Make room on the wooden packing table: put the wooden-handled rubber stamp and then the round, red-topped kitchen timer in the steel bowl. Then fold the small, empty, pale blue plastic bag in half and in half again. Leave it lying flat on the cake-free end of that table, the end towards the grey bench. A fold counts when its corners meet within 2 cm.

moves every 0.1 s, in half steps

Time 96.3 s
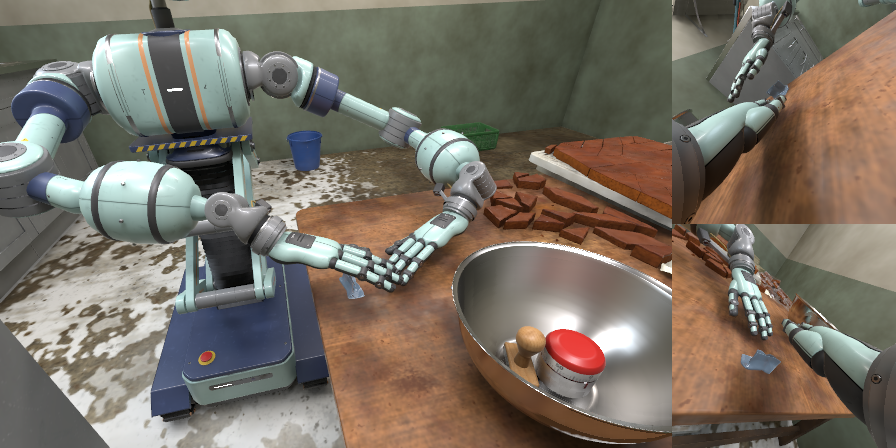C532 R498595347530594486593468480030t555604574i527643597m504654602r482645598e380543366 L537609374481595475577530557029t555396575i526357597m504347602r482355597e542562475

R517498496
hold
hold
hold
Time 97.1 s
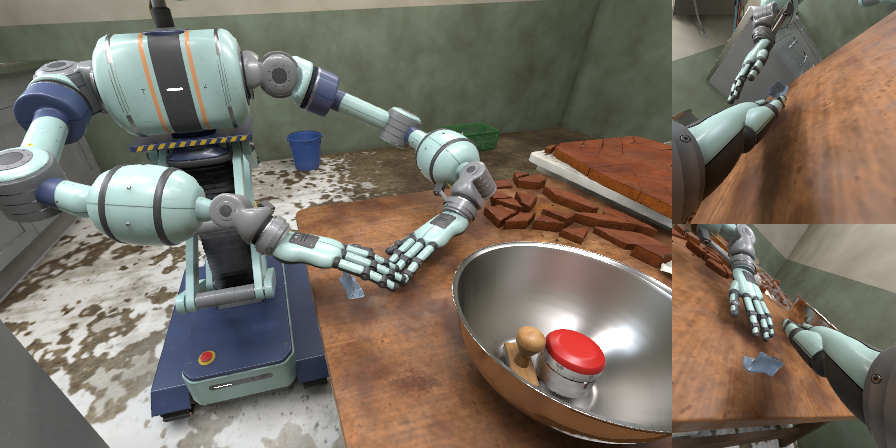C532 R497596350531594486592467480030t555604574i527643597m504654602r482645598e380545366 L537609374481595475577530557029t555396575i526357597m504347602r482355597e541562475

R446522557
R446524555
R457524545
R477526530
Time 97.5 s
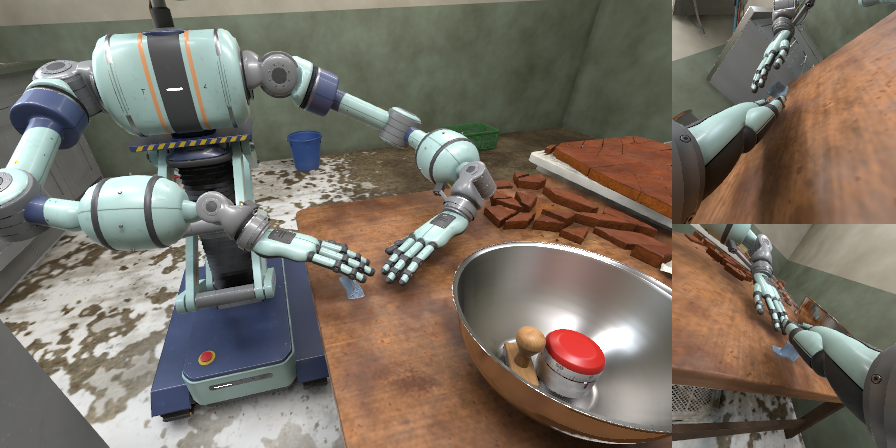C532 R488602360531594486592467480030t555604574i527643597m504654602r482645598e369554366 L537609374481595475577530557029t555396575i526357597m504347602r482355597e541562475

R491530514
R499524506
R501520504
R503514505
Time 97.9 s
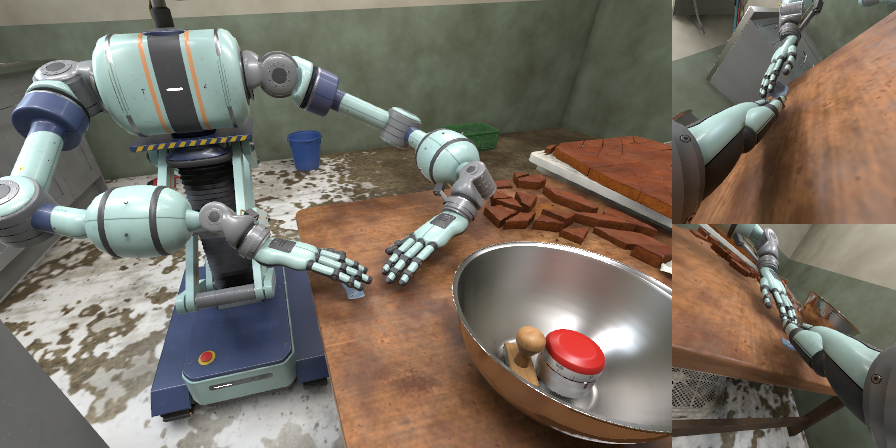C532 R487607361531594486592467480030t555604574i527643597m504654602r482645598e368557367 L537609374481595475577530557029t555396575i526357597m504347602r482355597e541562475

R502512502
R502512502
R502514502
R501514504
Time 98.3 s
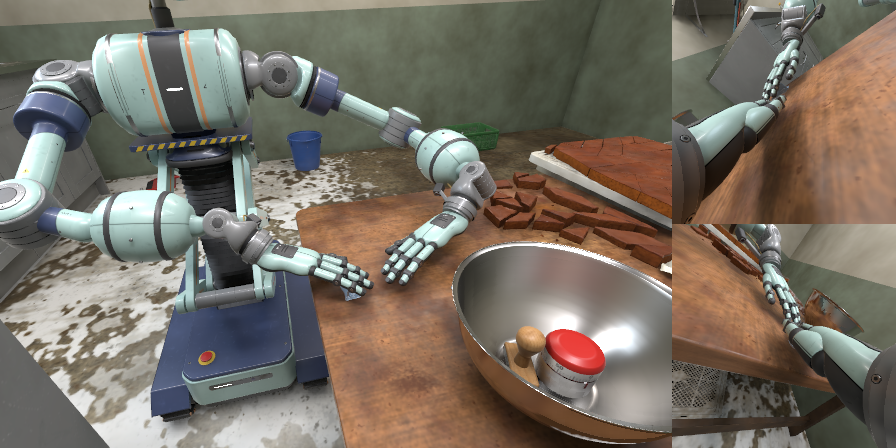C532 R488610361531594486592467480030t555604574i527643597m504654602r482645598e369559368 L537609374481595475577530557029t555396575i526357597m504347602r482355597e541562475

R501512504
hold
R500502502
hold
hold
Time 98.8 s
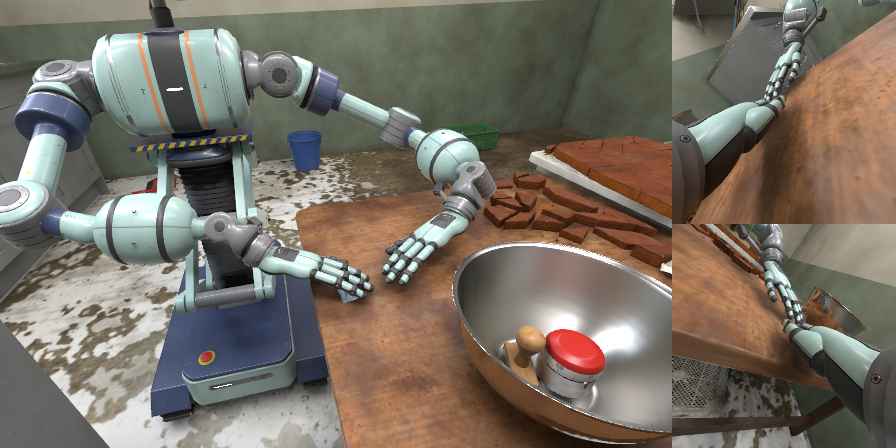C532 R488611361531594486592467480030t555604574i527643597m504654602r482645598e369560369 L537609374481595475577530557029t555396575i526357597m504347602r482355597e541562475

R499490504
R499482504
R500476502
R498478502
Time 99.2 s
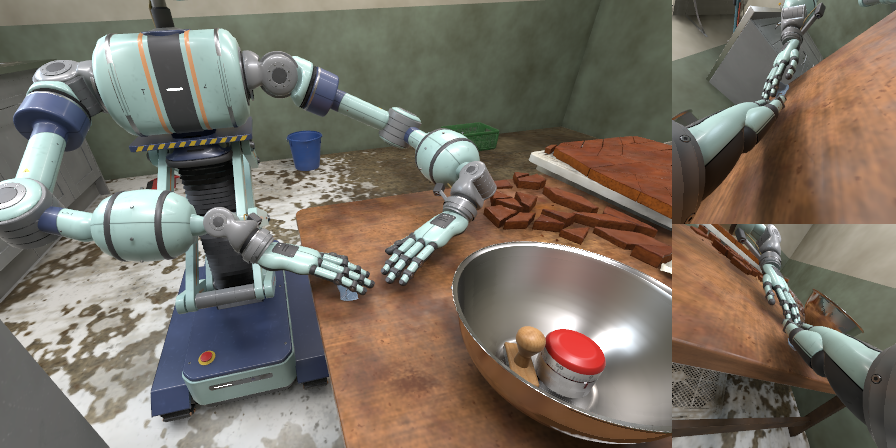C532 R488608361531594486592467480030t555604574i527643597m504654602r482645598e369559368 L537609374481595475577530557029t555396575i526357597m504347602r482355597e541562475

R500478502
R500476500
R506468491
R513462480
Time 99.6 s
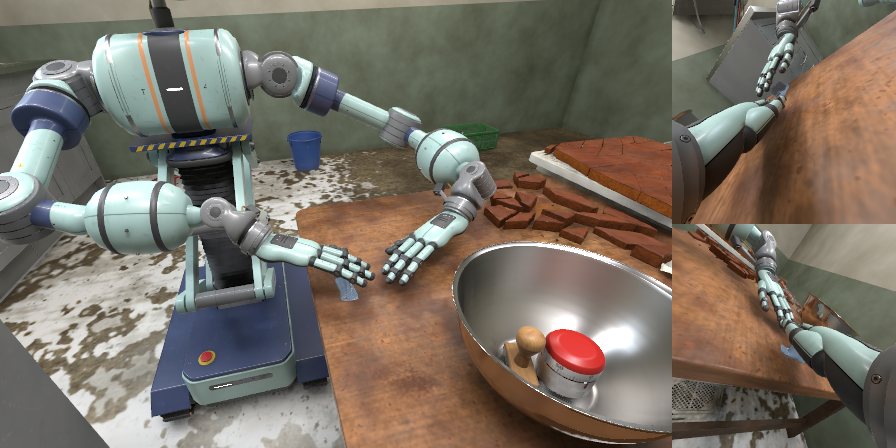C532 R489603360531594486592467480030t555604574i527643597m504654602r482645598e370555366 L537609374481595475577530557029t555396575i526357597m504347602r482355597e541562475

R523460464
R529466455
R531474456
R525482465
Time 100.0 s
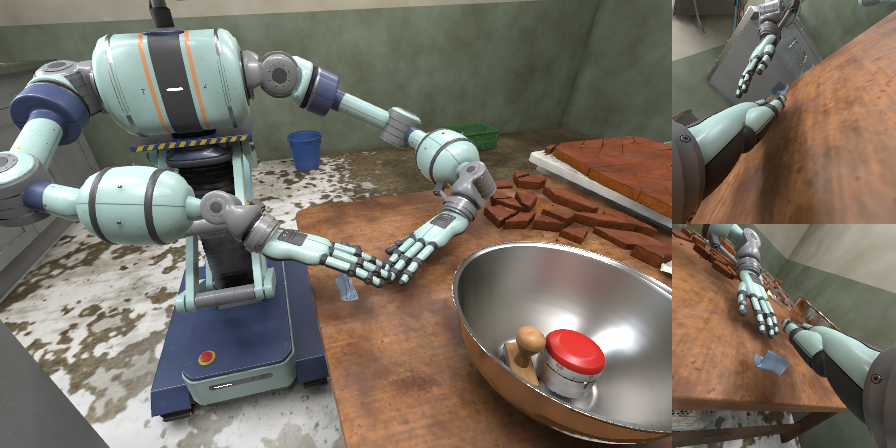C532 R495596350530594486592467480030t555604574i527643597m504654602r482645598e376545365 L537609374481595475577530557029t555396575i526357597m504347602r482355597e541562475

R512488482
R503494497
hold
hold
hold
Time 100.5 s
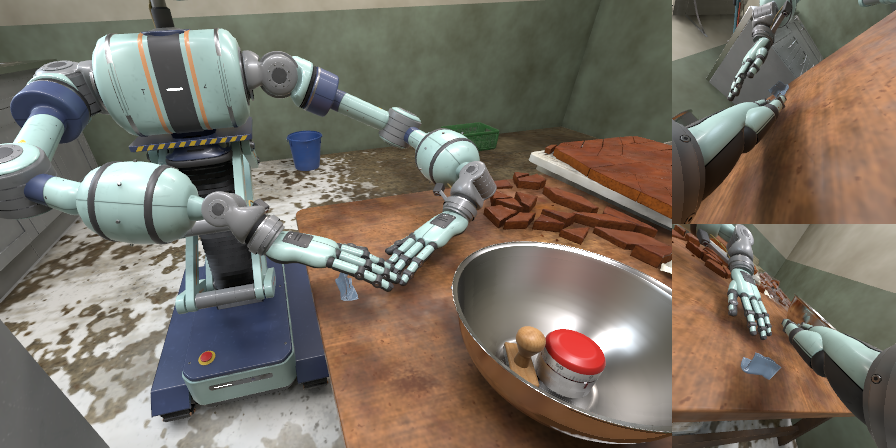C532 R496595347531594486592467480030t555604574i527643597m504654602r482645598e378543365 L537609374481595475577530557029t555396575i526357597m504347602r482355597e541562475

hold
hold
R497500505
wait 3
R484508515500486498500
R470516524503474495500
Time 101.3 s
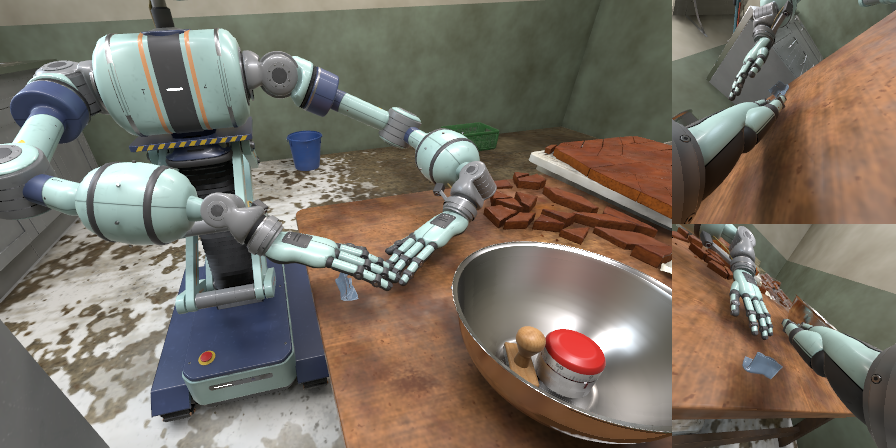C532 R495596349531594487593467484030t555604574i527643597m504654602r482645598e377543364 L537609374481595475577530557029t555396575i526357597m504347602r482355597e541562475

R470512522503478495500e484466488
R480506516503486497500
R492506525502488498500e515452497
R496510536502488498500e545414502
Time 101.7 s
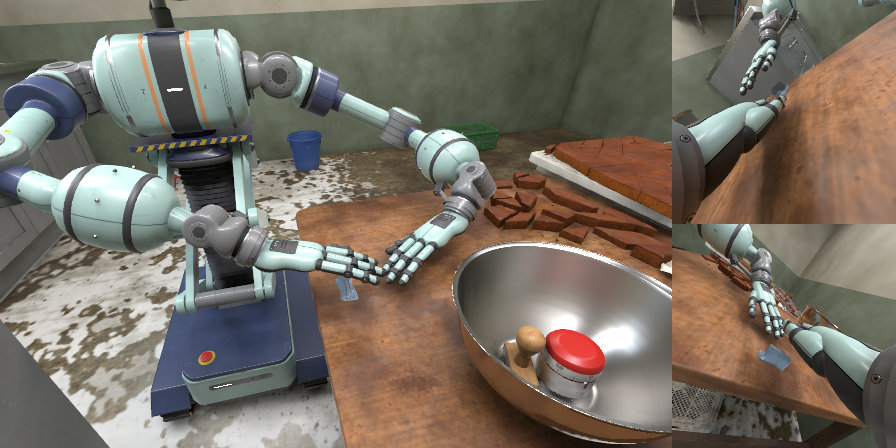C532 R492598352536593494593464496030t555604574i527643597m504654602r482645598e374536362 L537609374481595475577530557029t555396575i526357597m504347602r482355597e542562475

R489508522502490498500e566376515 Le500504484
R475506500502494498500e559388522
R474500496500496498500e545424520
R479508512500492498500
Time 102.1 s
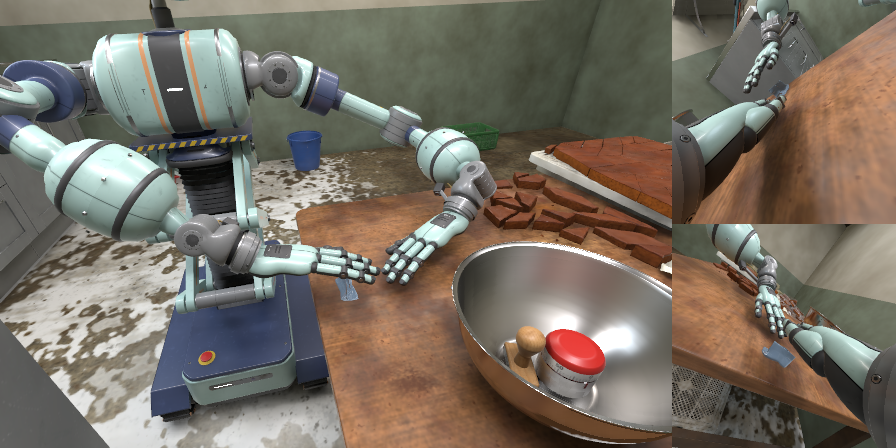C532 R489599351538593497593462501030t555604574i527643597m504654602r482645598e382517365 L537609374481595475577530557029t555396575i526357597m504347602r482355597e542561475

R478514517501482496500e530486513
R468520521504472493500e519506506
R473526520503476495500e508524502
R484532515502486498500e504542499
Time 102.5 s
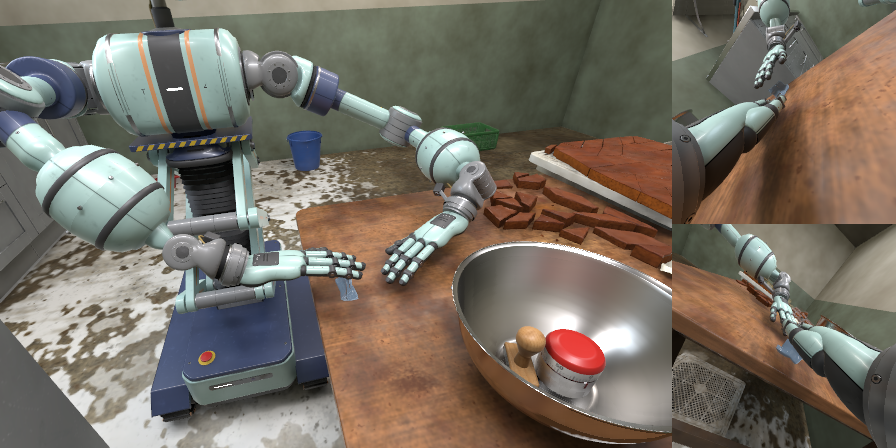C532 R484603354541591504590459515030t555604574i527643597m504654602r482645598e383516365 L537609374481595475577530557029t555396575i526357597m504347602r482355597e542561475

R500528508
R509520506
R513514507e519532506
R513514507
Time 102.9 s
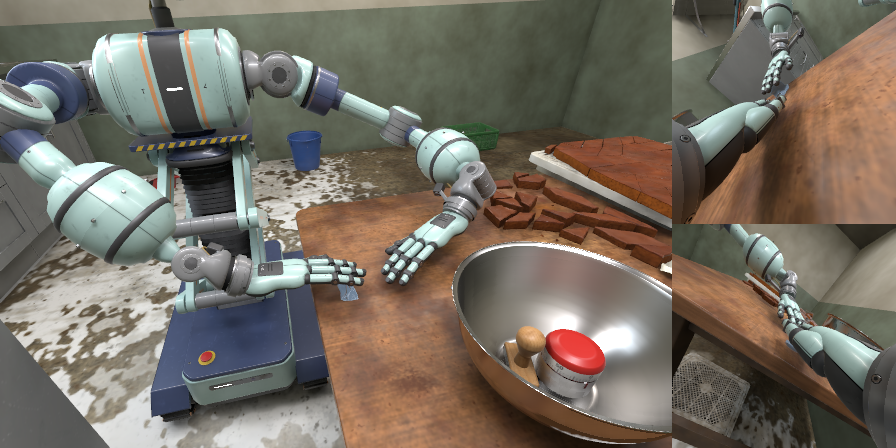C532 R486608356541591506589459518030t555604574i527643597m504654602r482645598e384522365 L537609374481595475577530557029t555396575i526357597m504347602r482355597e542561475

R509516504
R509514506e515530507
R507516506e511534507
R505516505e511534507
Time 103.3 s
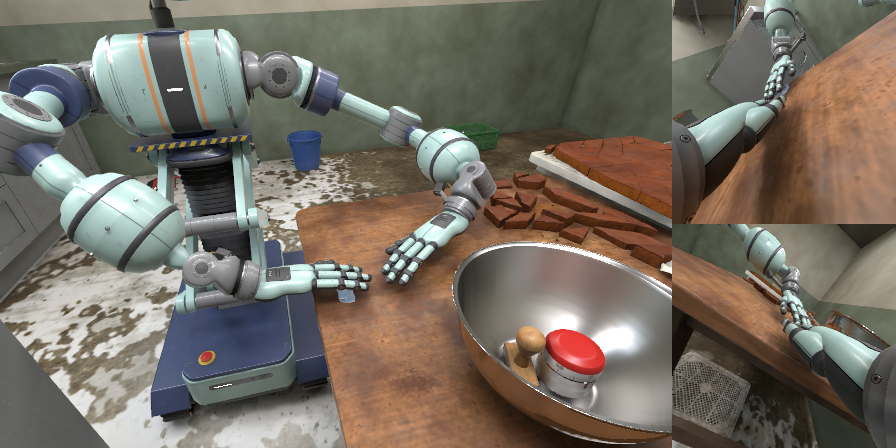C532 R488612356541591506589459517030t555604574i527643597m504654602r482645598e386527365 L537609374481595475577530557029t555396575i526357597m504347602r482355597e542561475

R505516503
R503516505
R501514504
R500514502e509532506
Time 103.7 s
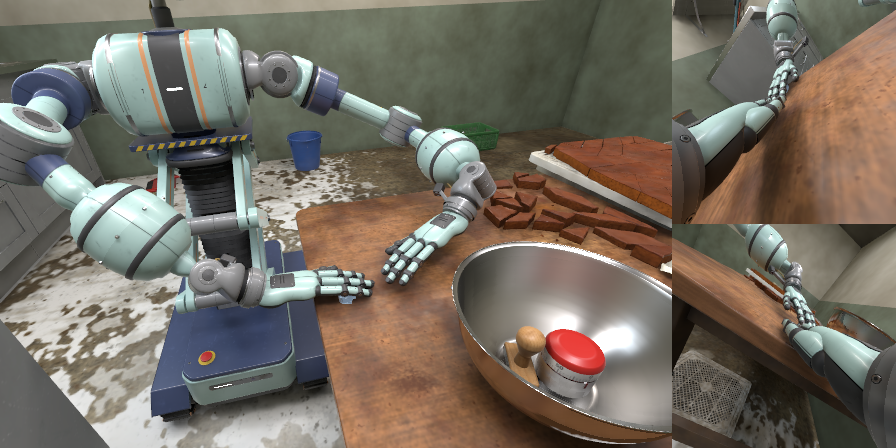C532 R489615356541591506589459517030t555604574i527643597m504654602r482645598e387531366 L537609374481595475577530557029t555396575i526357597m504347602r482355597e542561475

R500512502m500501499e505534505
R497514503i499500500m500501499
R497512503t502499500
Rm500499501
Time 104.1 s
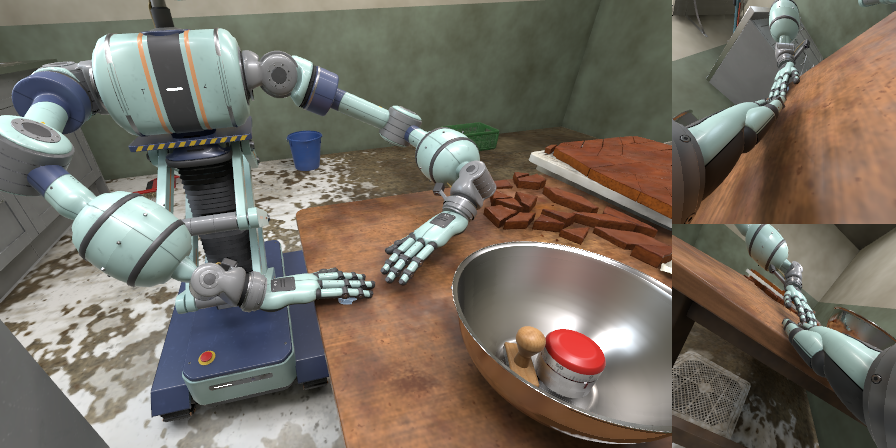C532 R489617356542590506589457517031t555604573i527645595m504656599r482646596e385535366 L537609374481595475577530557029t555396575i526357597m504347602r482355597e542561475

Rt503499501i499498503 L499500504
Rt503499501r500498502
Rt502499501i499497503m500499501r500498503
Rt498500502i499497503m500498502
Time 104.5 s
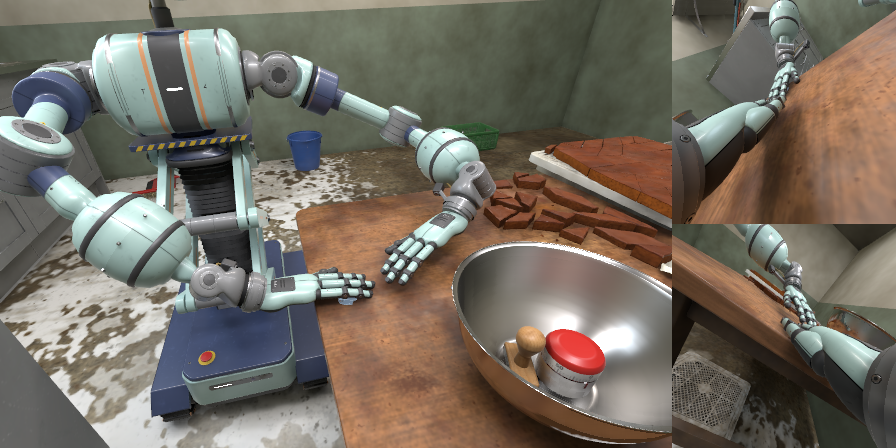C532 R489617356543590506589457517032t558604573i527645595m504656600r483646596e385535366 L537609374481595475577530557029t555396575i526357597m504347602r482355597e542561475

R495506503i499497503m500497502r500497503
R495498503t497500502i499497504m500496503r500498502
R497492503m500496504r500498502
R497488503t500500501i500497503m500496503r500498503e508502502
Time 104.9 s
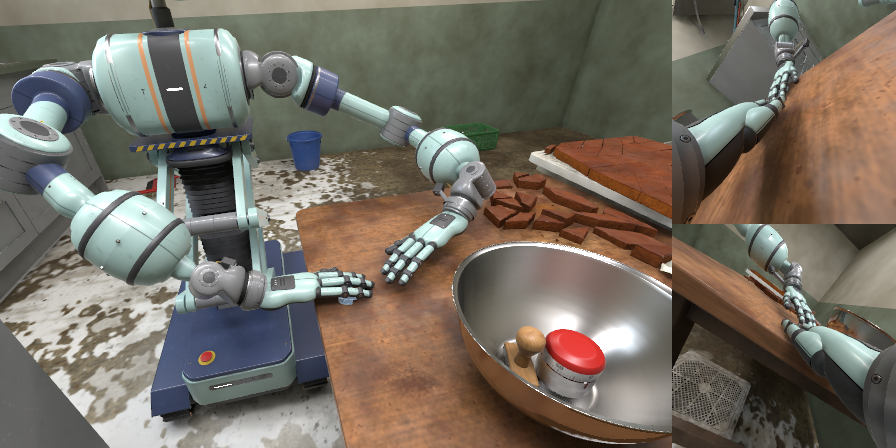C532 R489616356542591506589458517029t555604575i526643597m504653601r482645597e385533366 L537609374481595475577530557029t555396575i526357597m504347602r482355597e542561475

R495482503t500500499r500499501
R493478503i500499500m500499502r500500499
R494474501t501500499i501502498
R494472501t499501500m500501500r500501499e498494498
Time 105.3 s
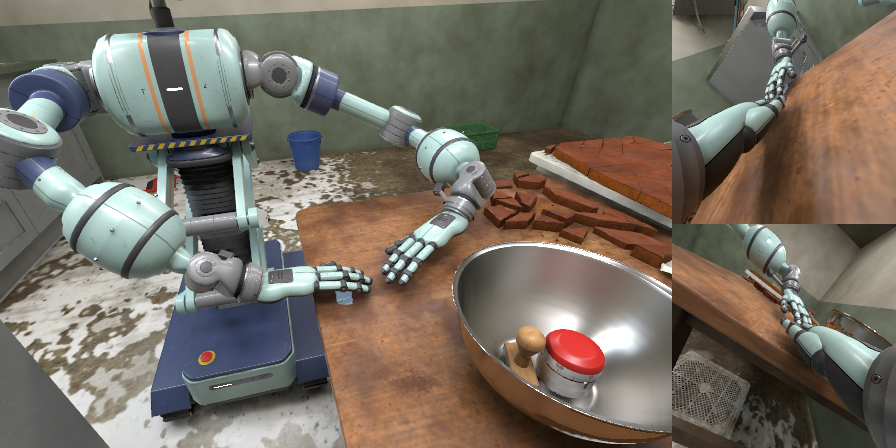C532 R488612356541591506589459517028t557603574i526642598m504651604r482644598e383531365 L537609374481595475577530557029t555396575i526357597m504347602r482355597e542561475

R491470502t501500500m500502498e493494496
R488466499t499500500e491488496
R488464497500506502500t501500500m500502498e485488494
R493464494497516503500t499500500e487484495
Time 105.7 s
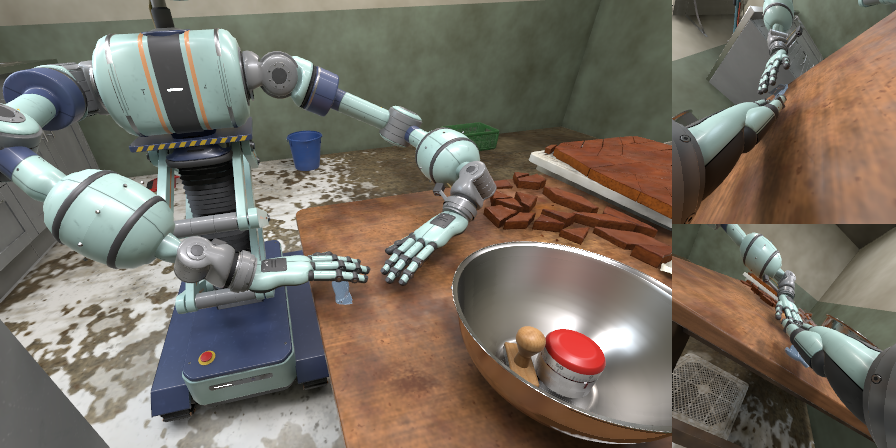C532 R487605355541591505590459516030t556604574i527643597m504653602r482645598e378527363 L537609374481595475577530557029t555396575i526357597m504347602r482355597e542561475

R496466491497526505500
R498466489496532509500
R500470490496534509500
R500470490496532509500e494500499
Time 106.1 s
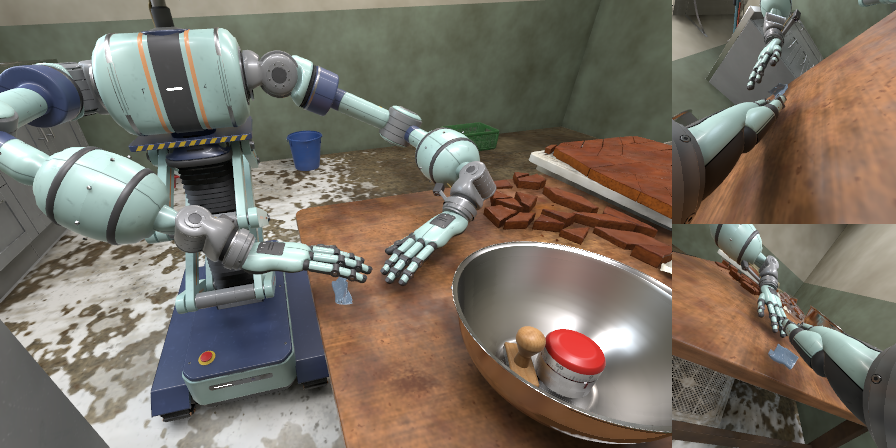C532 R486598352536593494593464497030t555604574i527643597m504653602r482644598e375522362 L537609374481595475577530557029t555396575i526357597m504347602r482355597e542561475

R497480493496524507500
R498490500497512503500
hold
hold
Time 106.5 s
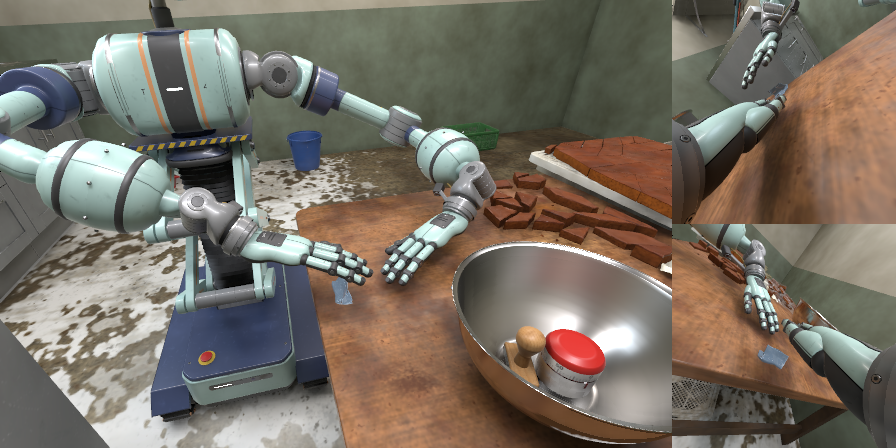C532 R486595350532594488593467487030t555604574i527643597m504653602r482644598e373524361 L537609374481595475577530557029t555396575i526357597m504347602r482355597e542561475

R487498501500502500500 L486486497500504500500
R474496498 L472474487500508500500
R462496495500504500500e469516493 L453466479500510500500
R457496492500506500500 L442466474500510500500
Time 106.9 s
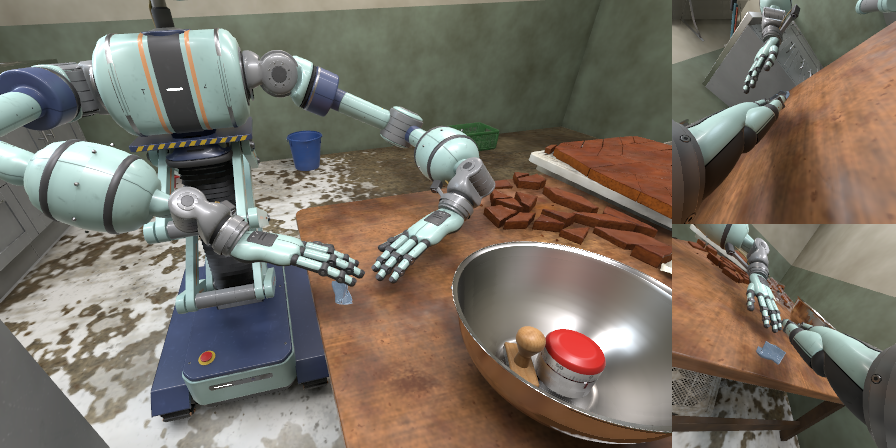C532 R482595349532594487593467485030t555604574i527643597m504653602r482644598e368526360 L531605371480595476579530553029t555396575i526357597m504347602r482355597e542561472

R460498495500506500500 L436478475500510500500
R472494498 L439490478498508500500
R485500503 L452504485498506502500
L469510491500504502500
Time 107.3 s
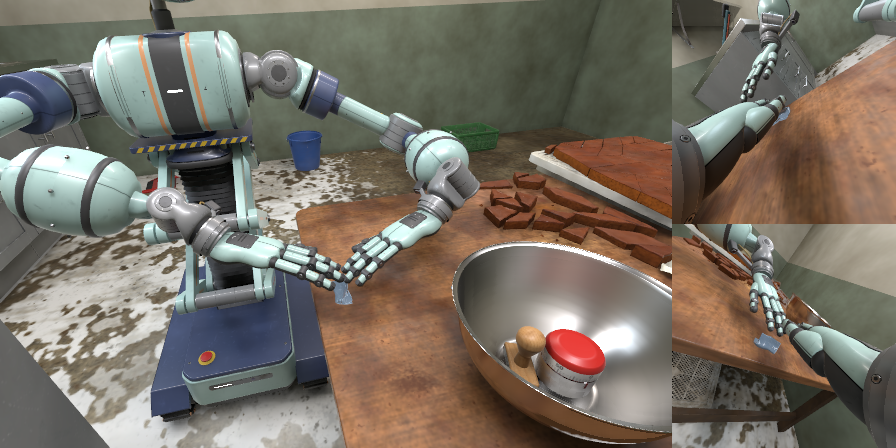C532 R476594348531594486593467482030t555604574i527643597m504653602r482644598e361527359 L519603366479595478582530548029t555396575i526357597m504347602r482355597e541564467

R499500504 L486516497500502500500
L499520504
L507518506
L509516506
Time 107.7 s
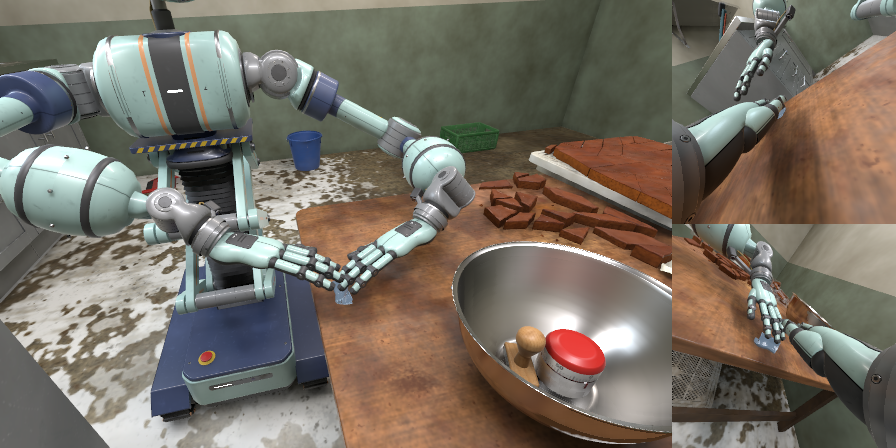C532 R475594348531594487593467483030t555604574i527643597m504653602r482644598e361527359 L518606365479595478583530547029t555396575i526357597m504347602r482355597e540567466

L509516506e492508482
L507516504e490508481
L507514504e490510481
L505516505
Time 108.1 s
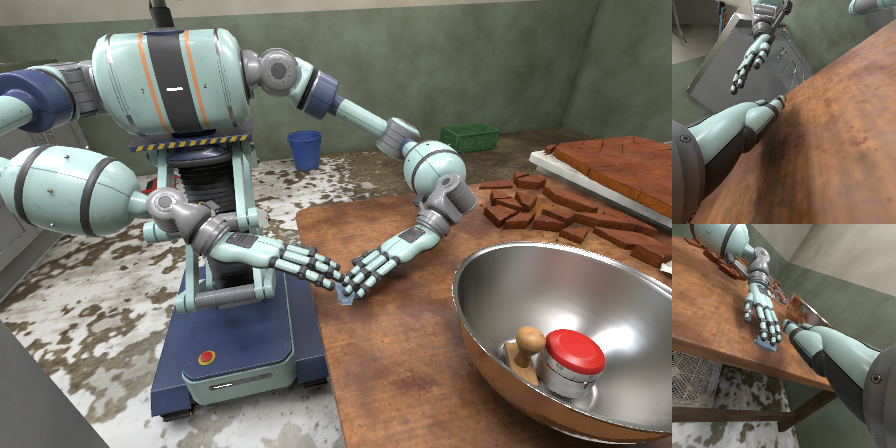C532 R476594348531594487593467482030t555604574i527643597m504653602r482644598e361527359 L520610366479595478583530547029t555396575i526357597m504347602r482355597e539567466

L505512505
L503510503
L502506502
hold
